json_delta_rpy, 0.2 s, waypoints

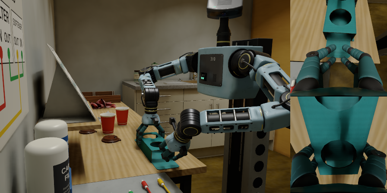R 388 -59 35, 0 0 -100, 100 -2 0, 99, tips 18 -56 131, 19 59 131, -19 59 131, -19 -57 131. L 392 189 60, 1 -68 -73, -100 -3 2, 13, tips 18 16 131, 19 -14 131, -19 -15 131, -19 14 131. Base. Camera 751 1012 415, -30 -94 -15, -95 30 1

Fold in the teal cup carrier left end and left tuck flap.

{"right": {"position": {"x": 0.5, "y": 0.1, "z": -0.4}, "rotation": {"roll": 0.1, "pitch": 0.1, "yaw": 0.0}, "grip": 0.76, "thumb": {"thumb_x": 0.0, "thumb_y": 30.0, "thumb_z": 1.0}, "index": {"index_x": 0.0, "index_y": -49.3, "index_z": -2.4}, "middle": {"middle_x": 0.0, "middle_y": -48.0, "middle_z": -1.4}, "ring": {"ring_x": 0.0, "ring_y": 45.0, "ring_z": -1.5}}, "left": {"position": {"x": -0.3, "y": 4.7, "z": -25.8}, "rotation": {"roll": 1.0, "pitch": 2.0, "yaw": 0.5}, "grip": 0.05, "thumb": {"thumb_x": 0.0, "thumb_y": -5.0, "thumb_z": 0.0}, "index": {"index_x": 0.0, "index_y": 4.0, "index_z": 0.0}, "middle": {"middle_x": 0.0, "middle_y": 4.0, "middle_z": 0.0}, "ring": {"ring_x": 0.0, "ring_y": -3.9, "ring_z": 0.1}}}
